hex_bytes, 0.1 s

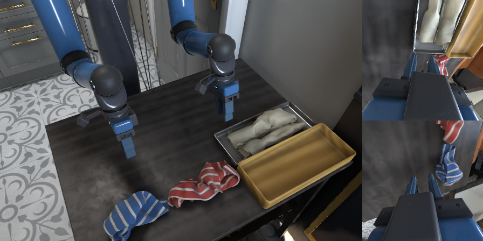R -156 661 461, 12 96 -24, 44 -27 -86, 29. L 136 666 601, 13 97 -23, 44 -26 -86, 30. Base. Camera 790, 0 76 65, 100 1 0

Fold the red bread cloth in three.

800800800800800800B02800800800800800800ADC80680F802
